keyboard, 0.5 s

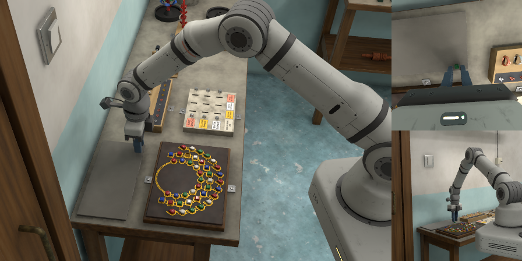R -133 962 901, 0 100 0, 12 0 99, 18. Base. Camera 995, 2 70 71, 100 -3 0

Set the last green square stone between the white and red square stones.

> f8
